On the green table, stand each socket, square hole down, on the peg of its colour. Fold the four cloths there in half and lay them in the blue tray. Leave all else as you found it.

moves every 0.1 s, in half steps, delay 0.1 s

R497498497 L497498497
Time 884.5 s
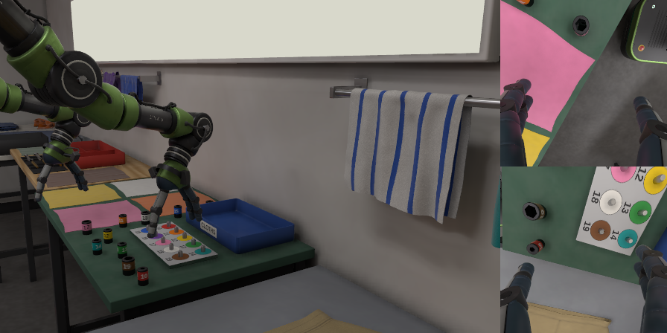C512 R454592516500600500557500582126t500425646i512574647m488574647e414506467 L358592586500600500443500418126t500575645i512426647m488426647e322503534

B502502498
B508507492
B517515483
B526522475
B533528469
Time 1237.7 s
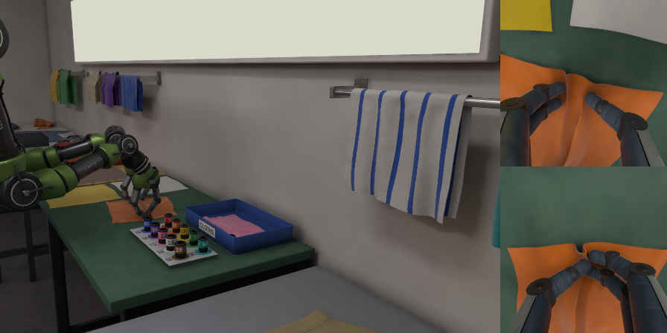C512 R415617613499600500415500447000t500500643i512515645m488510646e350577536 L397617658500600500585500553026t500510646i512468647m488464647e301576623

Lt500482490i500517496m500517497
Lt500477486i500522494m500522495
hold
Lt500490495i500513497m500513497
Lt500491496m500511497
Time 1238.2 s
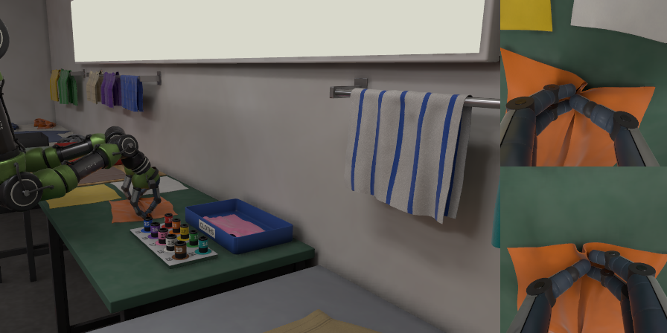C512 R415617613499600500415500447000t500500643i512515645m488510646e349577536 L397617658500600500585500553000t500491637i512482644m488480644e301576623

Lt500491496
Lt500490495i500513496m500511496
L498498500t500501500i500508498m500507498
L498494500t500517505i500499501m500500501
L498490500t500529507i500492502m500494502
L498488500t500528506i500490502m500492502
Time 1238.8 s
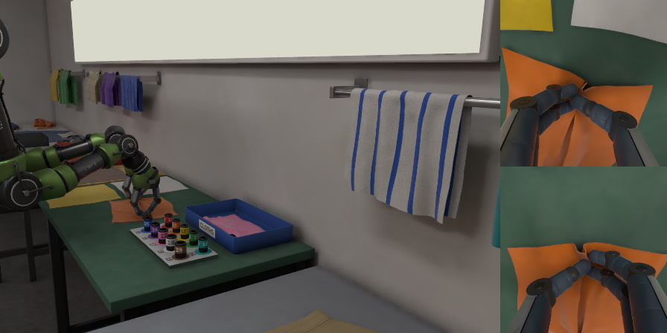C512 R415617613499600500415500447000t500500643i512515645m488510646e349577536 L397617658500600500585500553000t500495639i512485645m488483644e301576623

R500502498 L500490498t500522502
R500498500 L500492498t500511501
R500492500 L500494498t500505500
R499484502 L500494500
R499478502i500498500
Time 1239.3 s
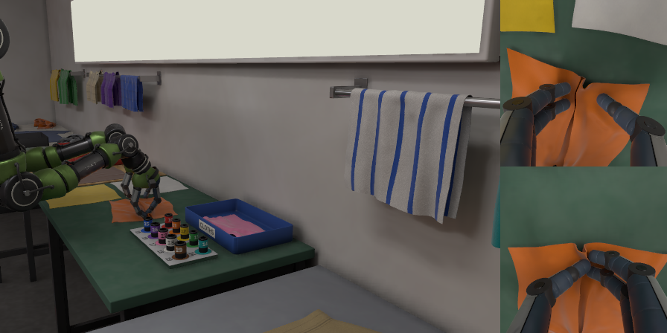C512 R415617613499600500415499447000t500500643i512515645m488509646e350577536 L397615658500600500585500553033t500526645i512475646m488476646e301576623

R499474504t500503499
R499474502 L498498499
R499478502
R499482502t500503499m500496499
R500488502i500498499
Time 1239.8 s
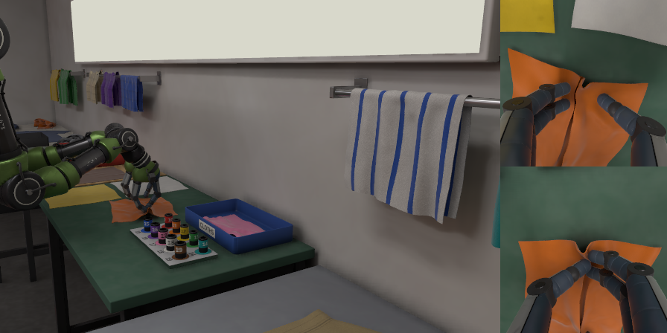C512 R415612614500600500415500447000t500501643i512514645m488509646e350577537 L397615658500600500585500553034t500526645i512475646m488476646e301576623

R500492502
Rt500504498
hold
hold
L498498499t500509500i500491500m500490500
L496498499501500498500t500513500i500487500m500486500
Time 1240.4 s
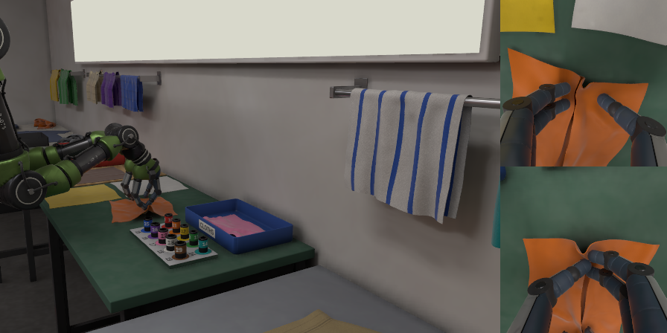C512 R415610615500600500415500447000t500501643i512514645m488509646e351577538 L397615658500600500585500553034t500526645i512475646m488476646e301576623

L496496499503500495500
L494494499504500493500
L492492500506500490500
L490492500506500490500
L492494500505500488500
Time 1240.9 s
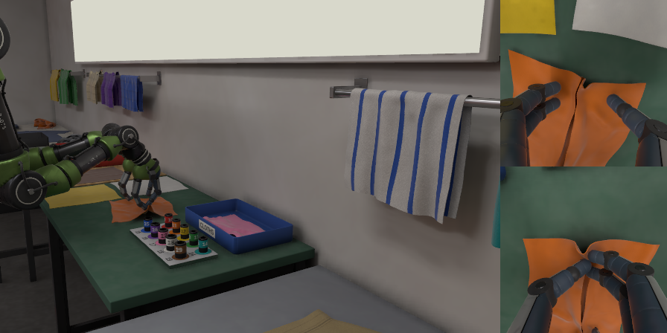C512 R415610615500600500415500447000t500501643i512514645m488509646e351577538 L396614658503600502585497553059t500539645i512463646m488463646e298576622

L492496500505500488500
L494500499507500488500
L491504498508498490500
L493506498506498490500
L495508497504500493500
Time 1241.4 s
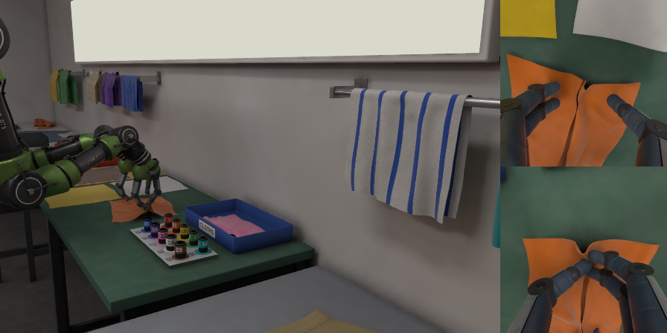C512 R415610615500600500415500447000t500501643i512514645m488509646e351577538 L395613659512599507584487552060t500539645i512463646m488462646e292577620

L496506499503500495500
L498504499503500497500
L498502499501500498500
hold
hold
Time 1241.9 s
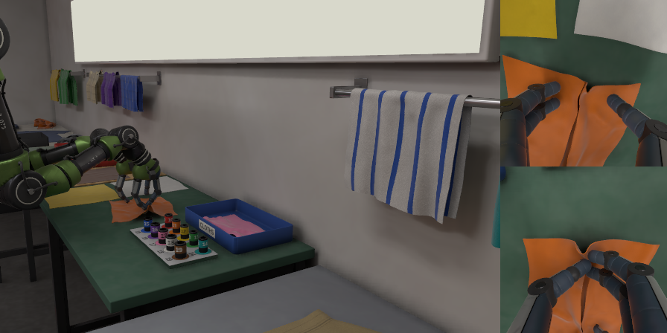C512 R415610615500600500415500447000t500501643i512514645m488509646e351577538 L395615658516598510583481552060t500539645i512463646m488462646e289578619

hold
L498500499
L500502498
L500504498
L500506500
hold
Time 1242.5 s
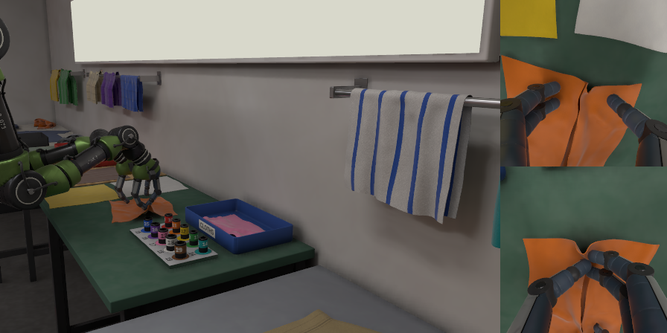C512 R415610615500600500415500447000t500501643i512514645m488509646e351577538 L394615658516598510583481552060t500539645i512462646m488462646e289578619

hold
L498504499i500499501m500500501
L495502497
L490504494
R498498499 L486504493
L484504492
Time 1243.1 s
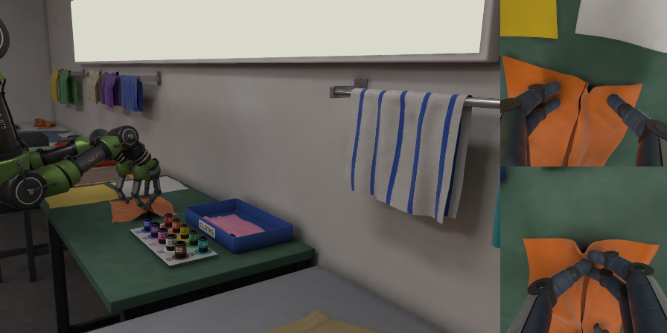C512 R415610615500600500415500447000t500501643i512514645m488509646e351577538 L394615658516598510583481552059t500539645i512464646m488463647e289578619

L481504490m500497500
L479506489i500494500m500495500
L477506489
L477506491i500492501m500494501
L479506491i500491501m500493501
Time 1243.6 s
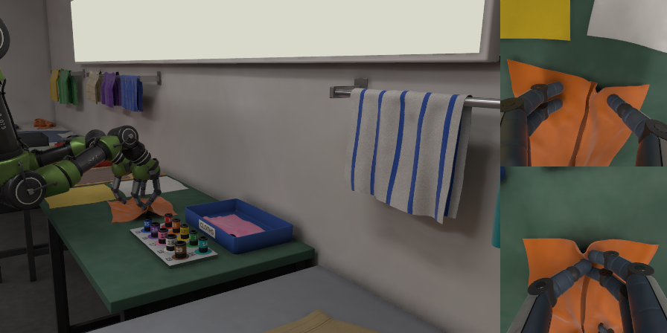C512 R415610615500600500415500447000t500501643i512514645m488509646e351577538 L391616656517598510583481552056t500539645i512466646m488466646e285578618

L482506492i500490501m500492501
L484508492i500490501m500491501
Li500489501
L490508494i500488501m500490501
Lm500489501
